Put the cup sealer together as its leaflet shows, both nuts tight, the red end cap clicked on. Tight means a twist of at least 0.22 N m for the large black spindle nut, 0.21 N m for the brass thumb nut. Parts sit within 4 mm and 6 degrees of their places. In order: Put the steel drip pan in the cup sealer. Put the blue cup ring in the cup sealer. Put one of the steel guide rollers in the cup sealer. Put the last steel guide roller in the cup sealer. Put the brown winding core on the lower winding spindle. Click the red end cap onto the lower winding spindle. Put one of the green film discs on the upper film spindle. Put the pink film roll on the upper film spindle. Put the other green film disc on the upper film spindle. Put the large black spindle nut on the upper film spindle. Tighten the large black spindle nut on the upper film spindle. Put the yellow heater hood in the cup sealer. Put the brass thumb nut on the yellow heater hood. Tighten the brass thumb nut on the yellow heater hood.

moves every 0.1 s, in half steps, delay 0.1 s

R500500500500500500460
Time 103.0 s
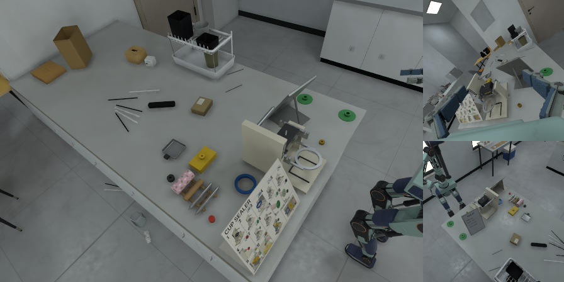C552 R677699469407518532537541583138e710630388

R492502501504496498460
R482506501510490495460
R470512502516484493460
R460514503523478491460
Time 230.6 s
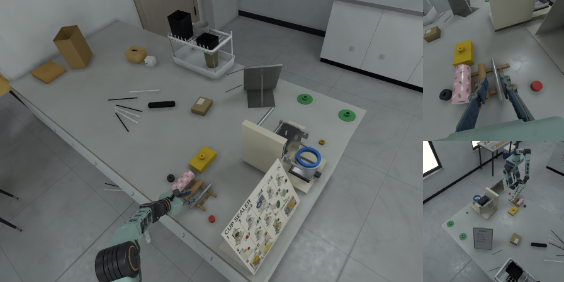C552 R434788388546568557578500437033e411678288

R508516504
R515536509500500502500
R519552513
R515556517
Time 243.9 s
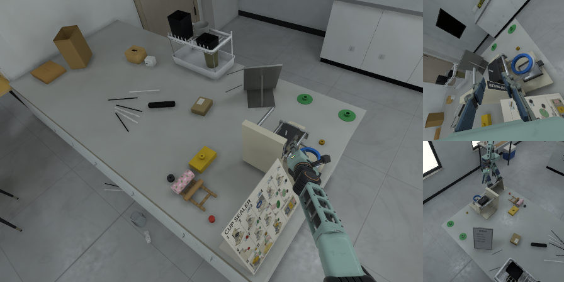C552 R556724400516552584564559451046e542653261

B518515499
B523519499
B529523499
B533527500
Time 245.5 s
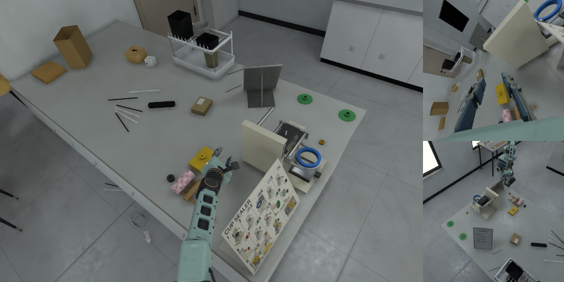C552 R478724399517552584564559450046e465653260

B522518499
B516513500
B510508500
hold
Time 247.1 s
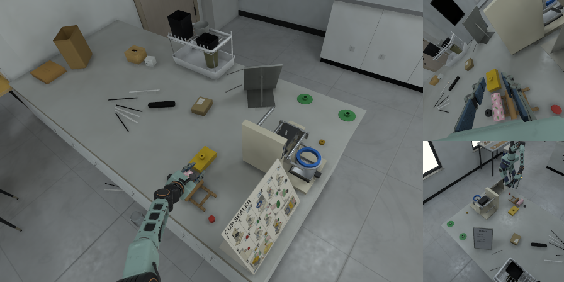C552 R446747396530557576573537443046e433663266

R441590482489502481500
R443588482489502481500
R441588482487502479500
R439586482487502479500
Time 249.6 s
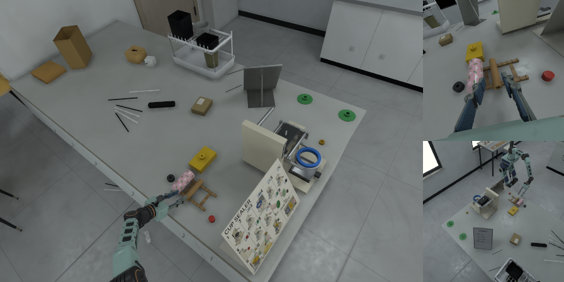C552 R420792389551557564578500437046e411702276

R517560521
R513548515
R507534510
R504516506
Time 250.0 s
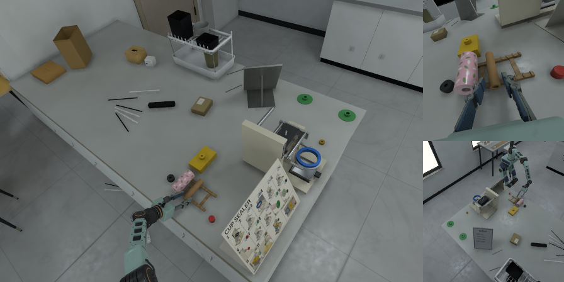C552 R423803393552558563578500437046e414715280

hold
hold
R500500500500500500468
hold
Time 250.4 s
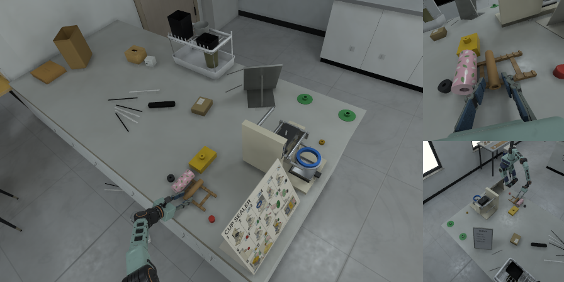C552 R423805394551558564578500437046e414717281

hold
hold
hold
hold
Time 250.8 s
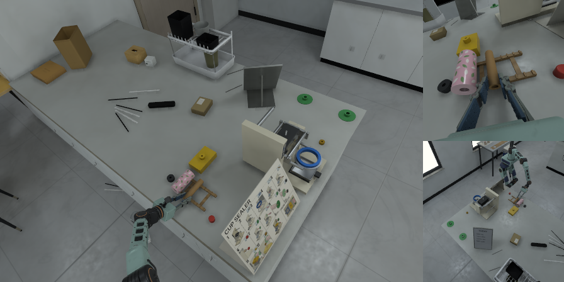C552 R423805394551558563578500437029e414717281

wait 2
R500472500
R500444500
R502422500500498500500
R510416503500494498500
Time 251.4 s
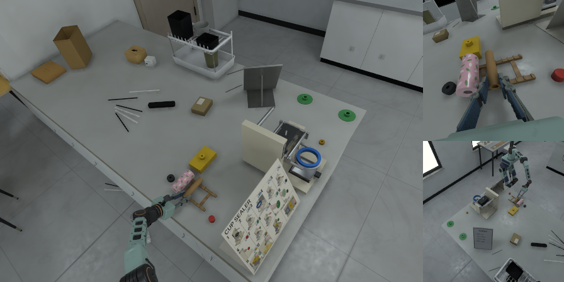C552 R423801394551557564578500437028e414711280

R518408505500486498500e505408482
R527404510500480496500
R537402512502472496500
R545408515502468496500
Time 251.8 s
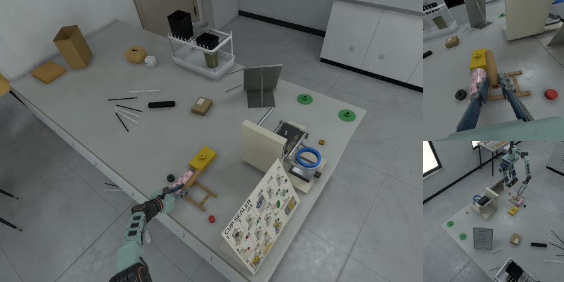C552 R426782395546557568583499444028e416692276

R549408515500466494500
R547410515500466494500
R547414513502466494500
R548422509502470496500e549444479
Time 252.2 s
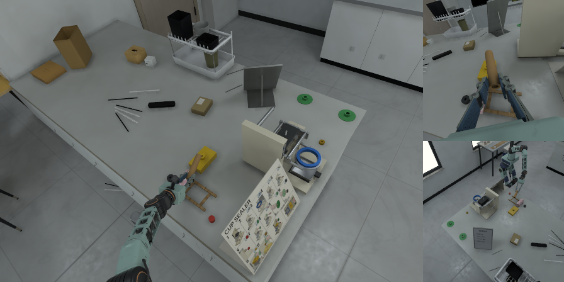C552 R437758399528554579595496470028e423673270

R552422509500470496500e599438486
R557418512500468496500e635442486
R561412512502464496500e647452483
R561412512502464496500
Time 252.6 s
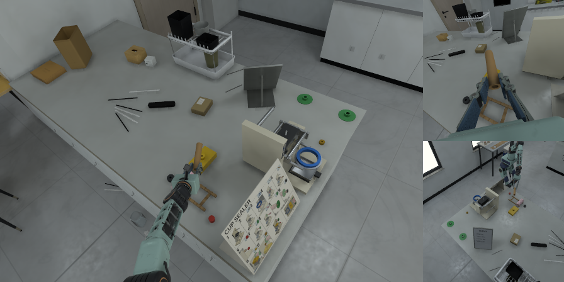C552 R448742400510553584599493493028e442660266

R565414510504464496500
R572418509504464496500
R574430505504464496500
R572448499502464496500
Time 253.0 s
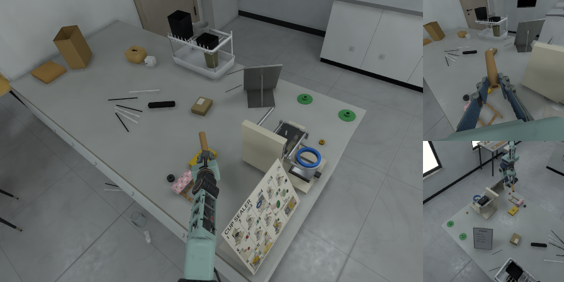C552 R462724402489552585598490519028e470655261

R560466496504472496500
R542482495504480498500
R520492497502488500500
R508498501502496500500
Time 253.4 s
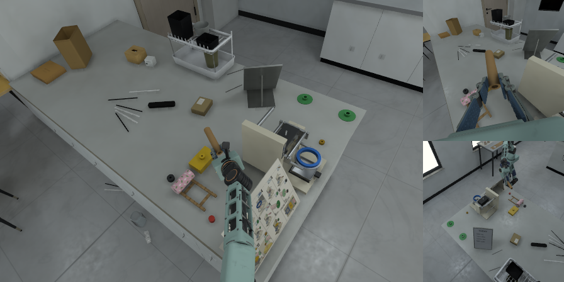C552 R474716401474551582592486538028e487659258

R500500502
hold
hold
B497498503
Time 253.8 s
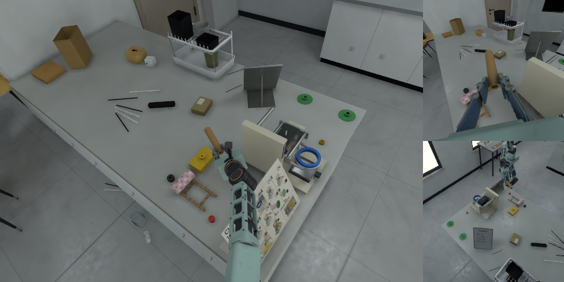C552 R476715401471551581590486541028e488660259

B490495511
B480491522
B471486533
B463481542
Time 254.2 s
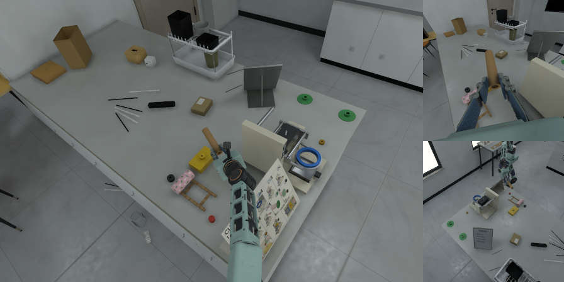C552 R473716400469551580589486544028e491660258

B457478550
B451475556
B446472562
B443470565
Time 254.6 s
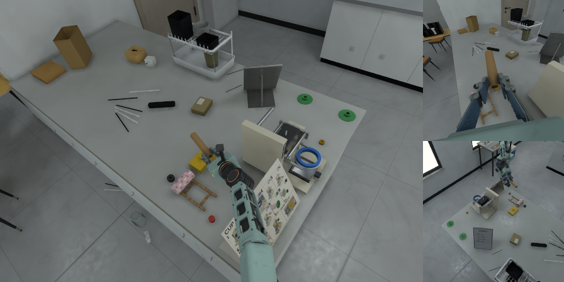C552 R463715396457551575581486556028e501660258

B442469567
B441468569
B442468568
B445471564
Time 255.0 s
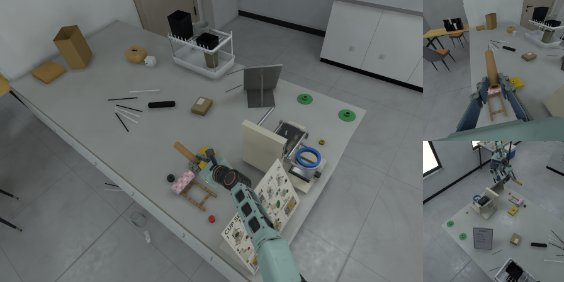C552 R451715387443551564568486572028e516660261

B449473560
B454476554
B459479547
B466483539
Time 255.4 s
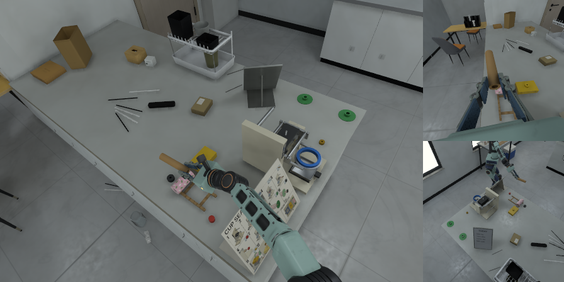C552 R442715379433551554556486582028e529660266

B474487530
B483492519
B492497509
B496497507
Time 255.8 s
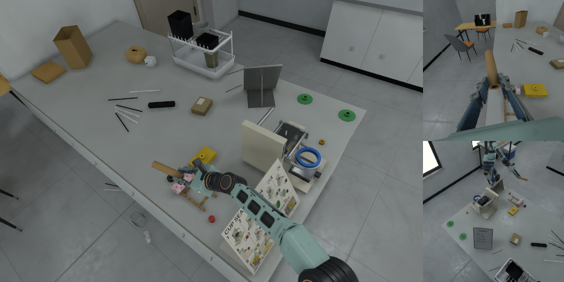C552 R438715373427551546546486588028e535660269

B491491516
B482482531
B474475544
B469470552
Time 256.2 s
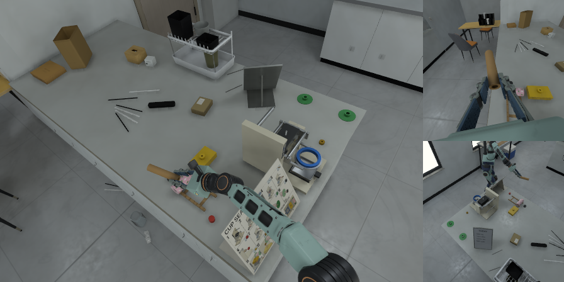C552 R433715371425551542541486590028e536660272

B466467557
B466466559
B467468557
B471471551
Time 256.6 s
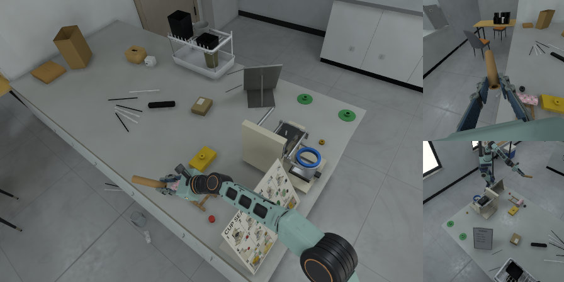C552 R420715362419551529525486596028e538660282

B476477542
B483483530
B491491515
B497497504
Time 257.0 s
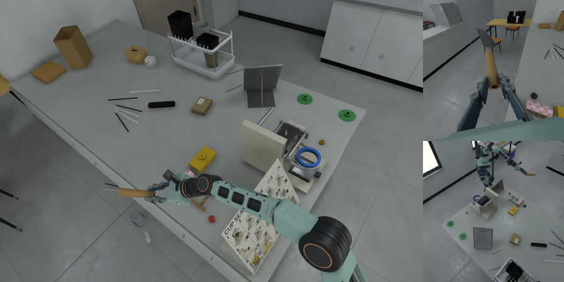C552 R412716355416551519513486598028e539660291

B497499500
B493496499
B487492500
B482489500
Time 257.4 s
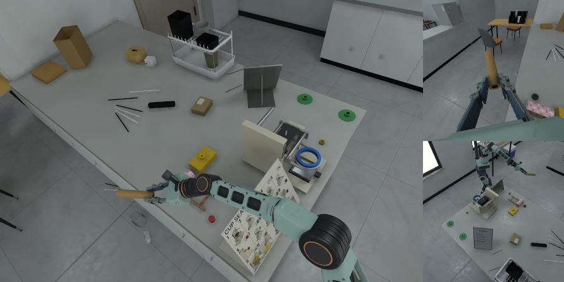C552 R411715355416551518512486598028e540660292

B478486500
B474483500
B471481501
B467479501
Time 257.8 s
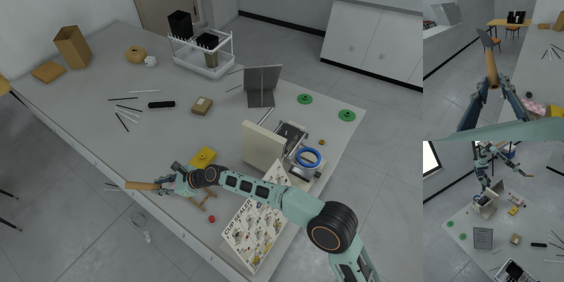C552 R418715364416551517512486598028e546660301

B463477500
B460475500
B457473500
B454471500
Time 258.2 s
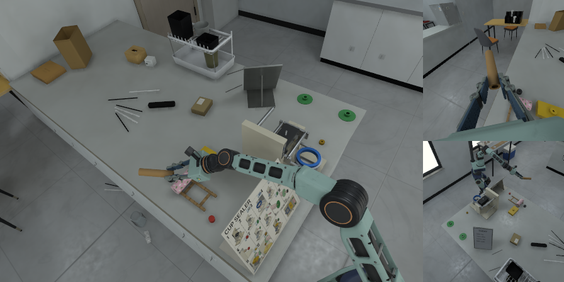C552 R428715376416551517512486598028e558660316

B451469500
B449467500
B446466500
B444464501
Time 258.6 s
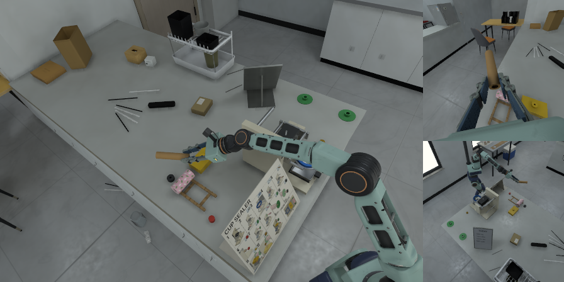C552 R443715396416551517512486598028e573660336

B442463501
B440462500
B440462500
B439461500
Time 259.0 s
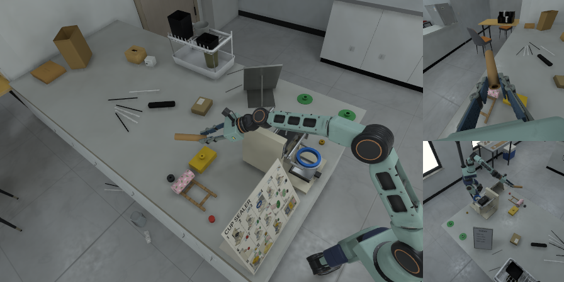C552 R463716422416551517512486598028e592660360

B439461500
B438461500
B438461500
B438461501
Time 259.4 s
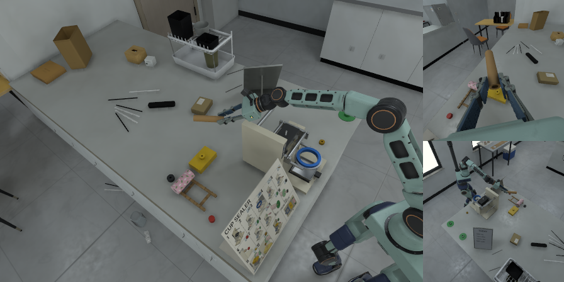C552 R483715448416551517512486598028e611660385

B438461501
B440461500
B441462500
B442463500
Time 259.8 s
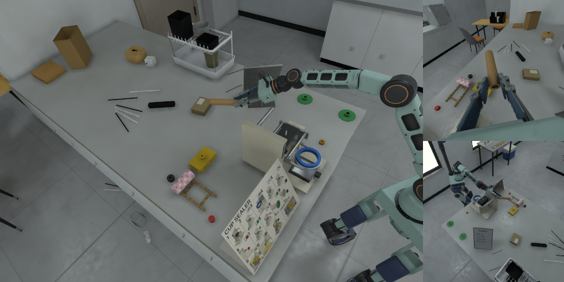C552 R502715473415551517511486598028e631660411

B445465500
B447467500
B449468500
B451469500
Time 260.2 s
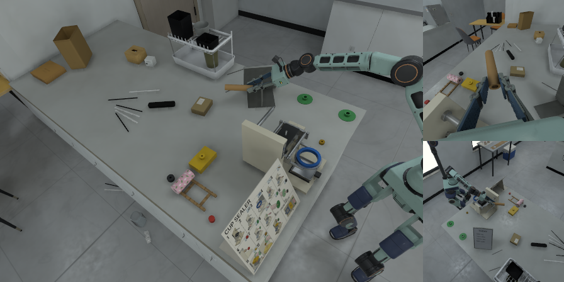C552 R518715494415551517511486598028e648660434

B454471501
B457473501
B460475500
B464477500
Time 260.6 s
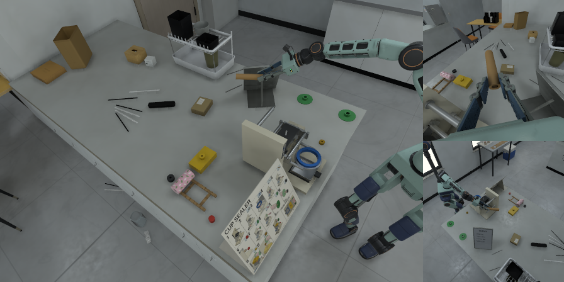C552 R533716513415551517511486598028e663660453

B467479500
B472482500
B475484500
B479487500
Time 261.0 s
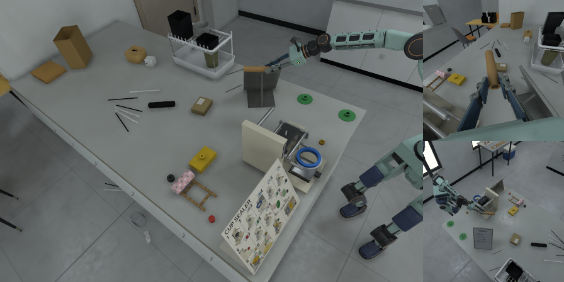C552 R545715529415551517511486598028e674660467

B484489500
B488492500
B492495500
hold
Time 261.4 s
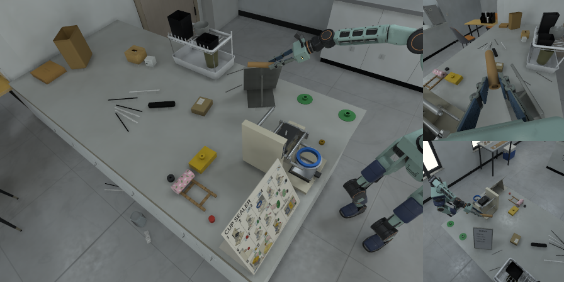C552 R551715536415551517511486598028e679660474

hold
hold
hold
hold
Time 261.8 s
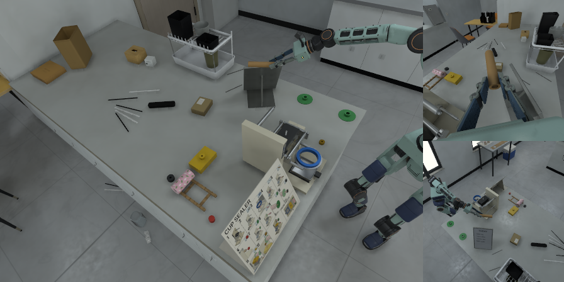C552 R551716536415551517511486598028e679660474

hold
R500510504502490500500
R501522508502480500500
R513544511502472500500
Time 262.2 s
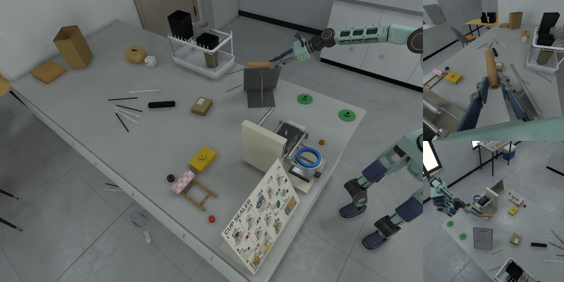C552 R551716536415551515509485599028e680661476

R528562504504466500500
R536580494506464500500
R539592484506464500500
R536598474504466500500
